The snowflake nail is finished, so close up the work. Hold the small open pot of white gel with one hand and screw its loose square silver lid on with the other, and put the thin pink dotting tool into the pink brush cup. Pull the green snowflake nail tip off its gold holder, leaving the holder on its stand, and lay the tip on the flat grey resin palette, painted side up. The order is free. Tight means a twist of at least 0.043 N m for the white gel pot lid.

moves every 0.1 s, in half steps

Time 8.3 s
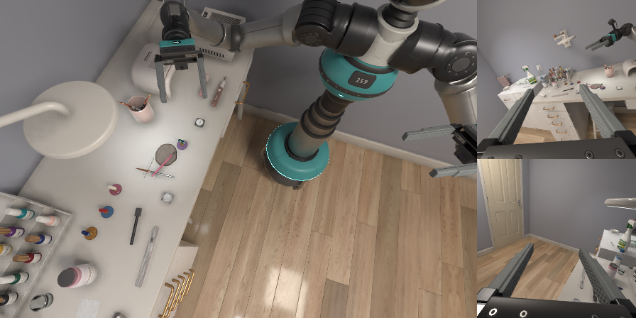C569 R476609328516507402401498484080e506647420 L593596292401506487490530595080e688647320

hold
R498502499
R496504494502502505500
R489510483503504514500
R480516473506506524500
R471522465507508533500
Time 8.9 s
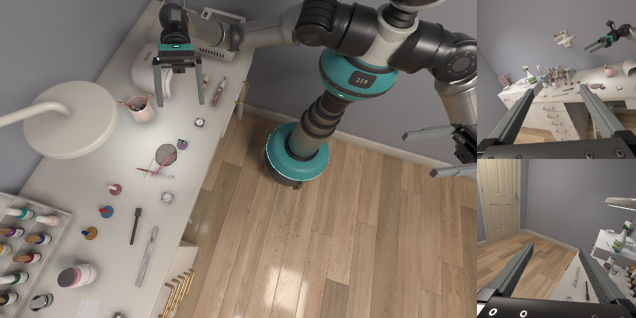C569 R473611325513511401402489486080e505646419 L593596292401506487490530595080e688647320

R466528459509510542500
R460532453513510554500
R454538448517510567500e476466495
R447542448520508576500
R445542449522504588500
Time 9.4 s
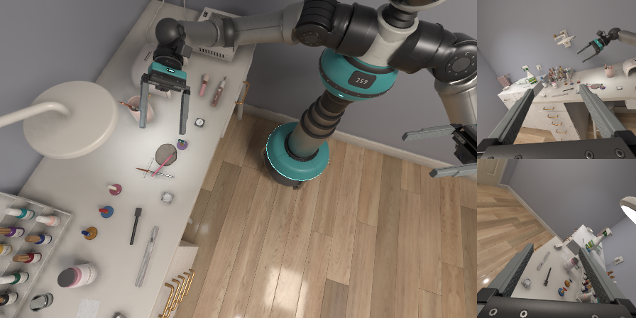C569 R462621312494527404421440488080e499638416 L593596292401506487490530595080e688647320

R442538450527500598500
R443536454531496608500
R444530457536490619500
R449524459541482627500
R459518461545476633500
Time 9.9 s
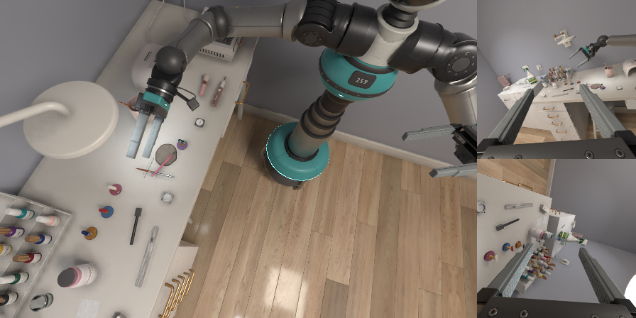C569 R448629300469535412500407463080e492625412 L593596292401506487490530595080e688647320

R471514465550468637500
R482512468553460640500e484444479
R494516470558454640500e489446479
R505522476560448639500e490442481
R515532484562442635500e495442481
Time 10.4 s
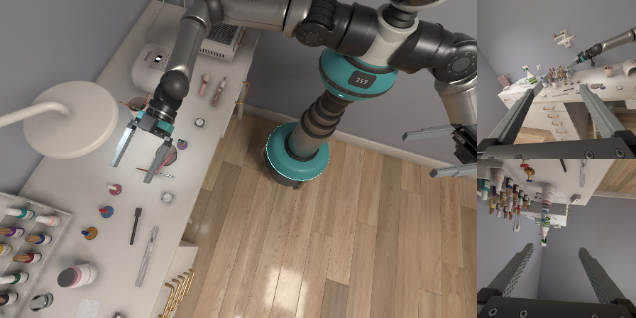C569 R444634291459528413591518463080e488608407 L593596292401506487490530595080e688647320

R521548495564438630500e496442481 Le500500500
R522556510564434623500
R518564526563432614500
R511570543563432604500
R506572558563434593500
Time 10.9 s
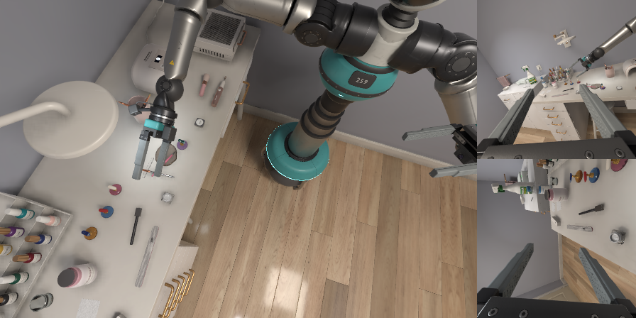C569 R449649294476543413526589536080e488594402 L593596292401506487490530595080e688647320

R497566569561436581500
R491562578557440569500
R486554580553446557500
R482542579549452547500
R483530573542458535500
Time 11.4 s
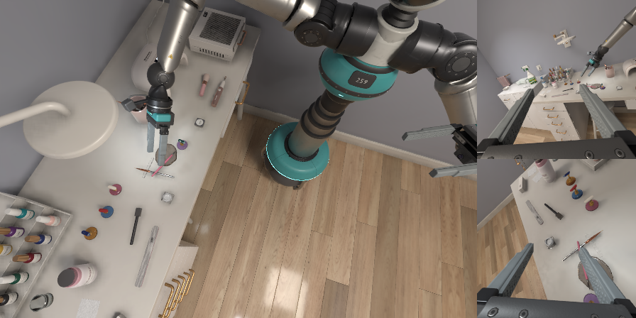C569 R447666314483572433442548566080e490583400 L593596292401506487490530595080e688647320

R483522562534468528500
R486514548524478520500
R492508531517486511500
R497504514509492505500
R499502504
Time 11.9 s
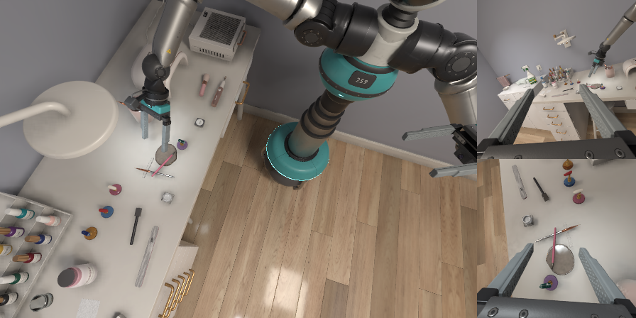C569 R444670328482584448420518557080e491579399 L593596292401506487490530595080e688647320

R500500500
hold
hold
R506508502501502503460
R513520505502502505460
R522534509503502510460
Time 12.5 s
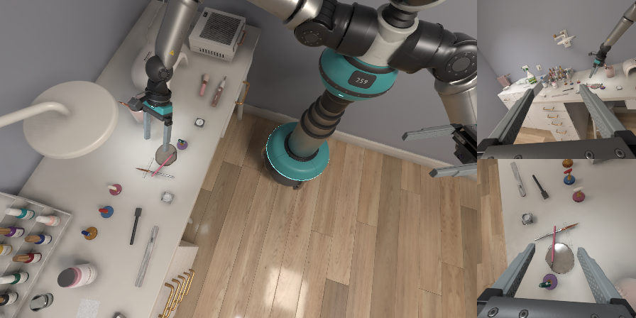C569 R445671328481584449420516557074e492578398 L593596292401506487490530595080e688647320

R529546509503502514460
R532550510504502517464
R532548510506502517500
R525536507504502512500
R516524504503502508500
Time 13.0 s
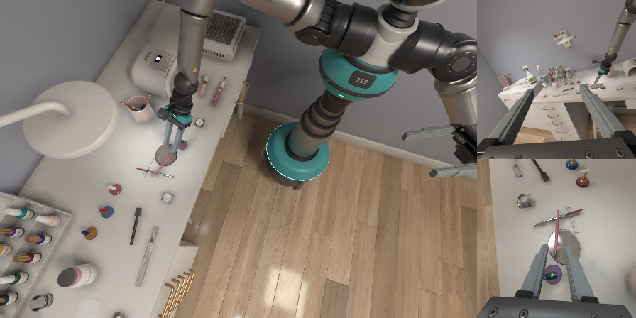C569 R453684331468582453420502559025e493575386 L593596292401506487490530595080e688647320

R507512503
R502504501499500502500
hold
hold
R498506495
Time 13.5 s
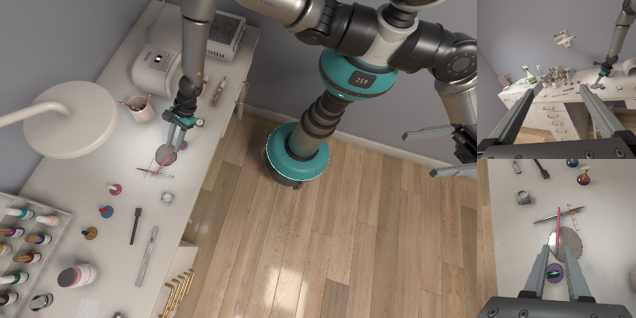C569 R454686332466582454420501560024e493576384 L593596292401506487490530595080e688647320

R493514491500498500500
R488526487
R487532484500498500500
R489530483
R492524486500498500500
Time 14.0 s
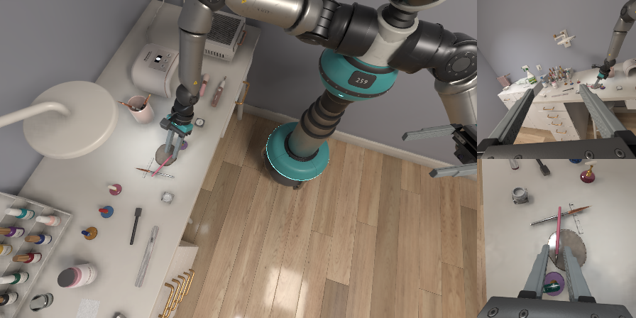C569 R451692328467582453419500559024e490583382 L593596292401506487490530595080e688647320

R497516492
R498508495
R499504497
hold
hold
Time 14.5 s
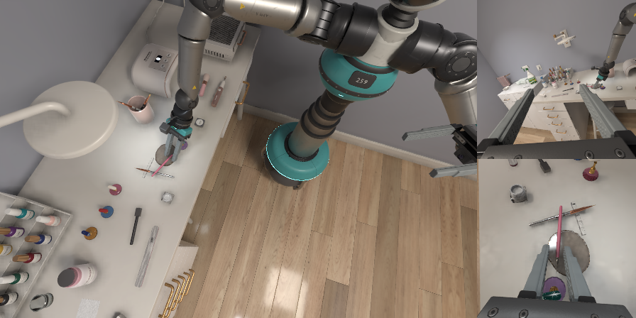C569 R450695327467582453419500558024e489586381 L593596292401506487490530595080e688647320

hold
R500498500500500500493
hold
R500500500500500500493
R500500500500500500493
hold
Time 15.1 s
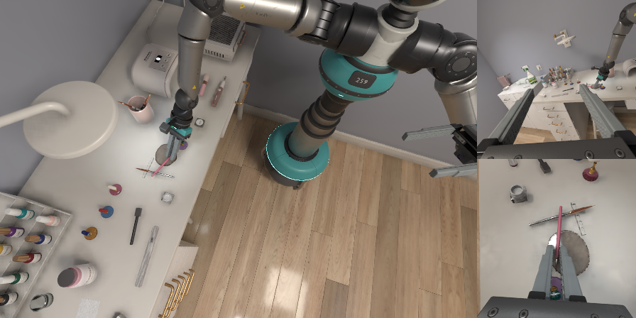C569 R450694327467582453419500558010e489585381 L593596292401506487490530595080e688647320

R500500500500500500496
hold
R500500500500500500497
hold
hold
R500498500500500500504
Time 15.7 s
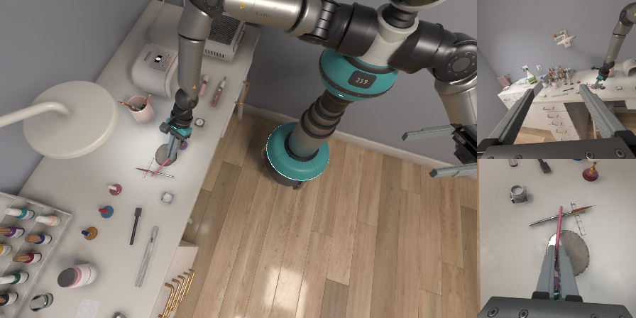C569 R450694327467582453419500558005e489585381 L593596292401506487490530595080e688647320

R500492500
R500480500502498501500
R499464502504496500500
R497452507510492502500
R493444512516488504500
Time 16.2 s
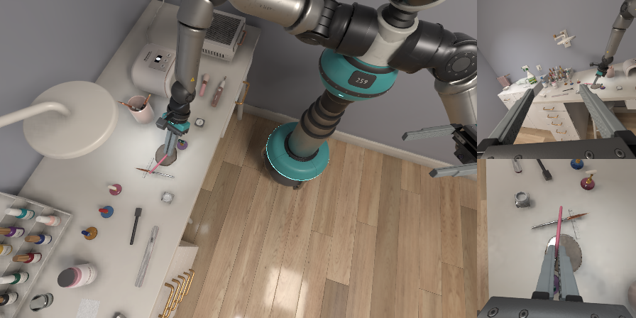C569 R450686328468584456416497554005e492579381 L593596292401506487490530595080e688647320

R491442518522482504500
R490442522526478504500
R489448524528476506500
R487460523529476507500
R486470525529476507500
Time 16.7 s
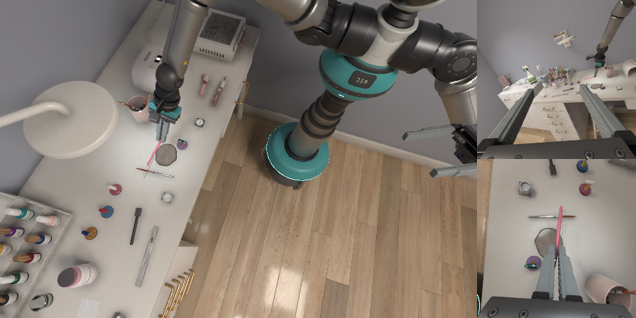C569 R447673333472591470408483535005e498567381 L593596292401506487490530595080e688647320

R485476527528476504500
R485480527528476504500
R484482526528476506500
R484482526528476506500
R484480526528476506500
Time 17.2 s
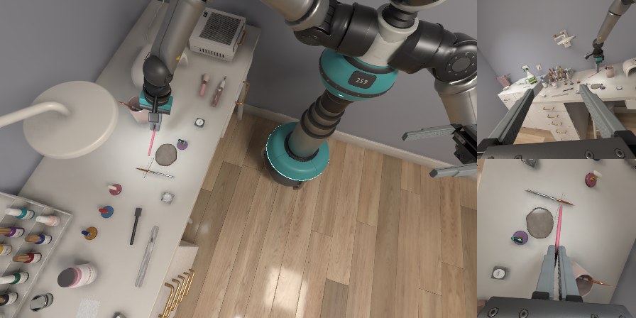C569 R442666342472595490404472504005e500564379 L593596292401506487490530595080e688647320

R484480526528476506500
R485480527528476504500e501498496
R485480528528476504500e497502507
R482480530528476506500e495504513
R480480529528476506500e496504509
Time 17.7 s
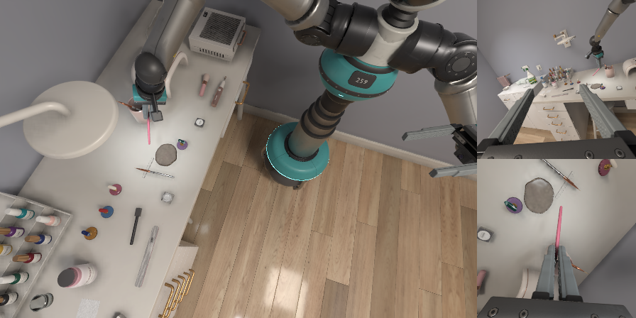C569 R438661349468595506407470476005e500564380 L593596292401506487490530595080e688647320

R480480529528476506500e495504509
R480480531528476506500e495504507
R476480534528476506500
R476480536529476507500e500500500
R476480536529476507500e498502506
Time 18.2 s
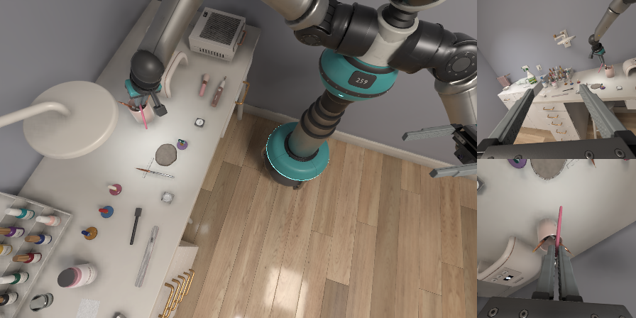C569 R431655358459588524419477446005e499564381 L593596292401506487490530595080e688647320

R476480536528478506500
R476480536528476506500
R476480534528476504500e498500510
R476480534528476504500e497502514
R474482535528478506500
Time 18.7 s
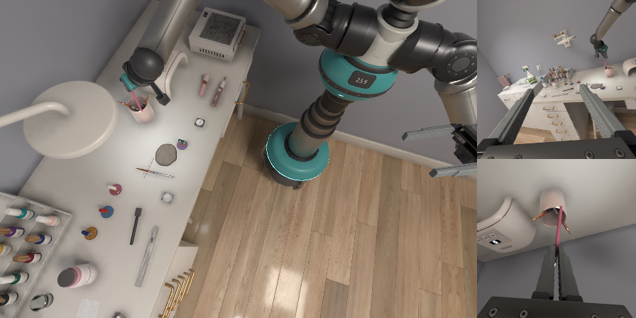C569 R425649368448578535435491425005e499564383 L593596292401506487490530595080e688647320

R474482535525478507500
R474490535521482506500
R472500540514488503500
R475508537508494501500
R481508527
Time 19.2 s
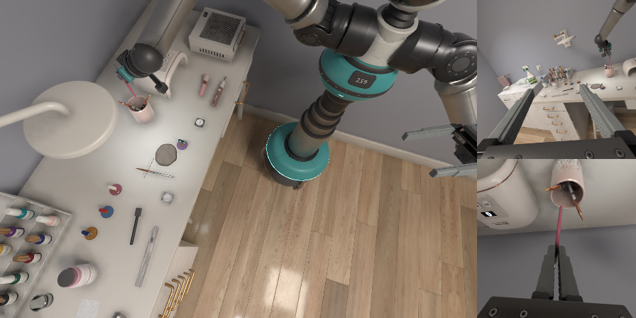C569 R418648378441571539445500416005e499565384 L593596292401506487490530595080e688647320

R490506515
hold
hold
hold
R503510499
R504522500
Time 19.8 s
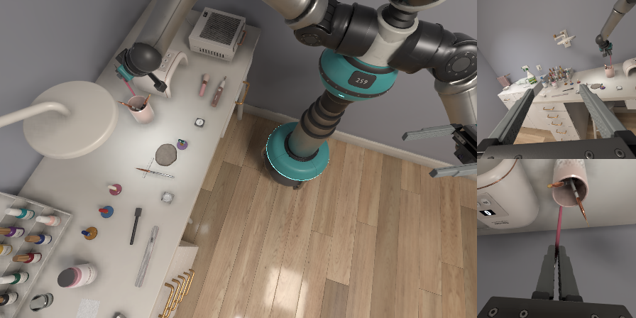C569 R417650379441571539445500417005e498566385 L593596292401506487490530595080e688647320

R507536498
R508548495
R509558493
R509560493
R509554493
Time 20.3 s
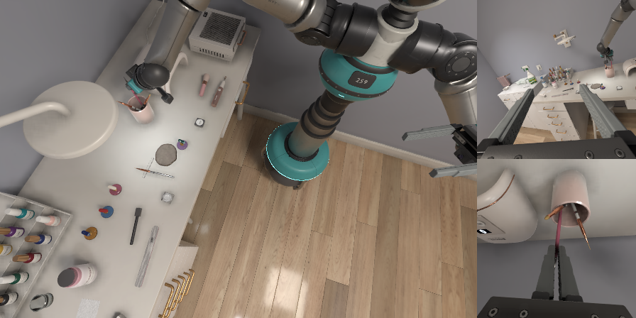C569 R419663378441571539445500417005e495572381 L593596292401506487490530595080e688647320

R507548492
R505540493
R504530495
R503518497
R503510499
